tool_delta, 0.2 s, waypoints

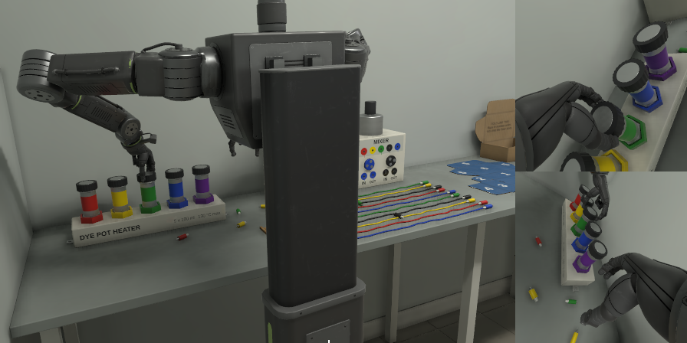R -52 305 1338, 0 100 0, -96 0 27, 66, tips 12 0 105, 20 79 105, 6 79 105, -9 34 56, -18 33 50. L -363 351 1283, -1 100 -2, -8 -2 -100, 52, tips 12 -8 105, 20 -72 105, 5 -73 105, -8 -34 51, -18 -33 46. Base. Camera 528, -1 27 96, 100 4 0

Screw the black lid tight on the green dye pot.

R500500500500500500501t499500500i500500500m500500500r500500499l499500499 L498499500501499541485t500482498i499510500m500511499r500500498l500500498 B500500500
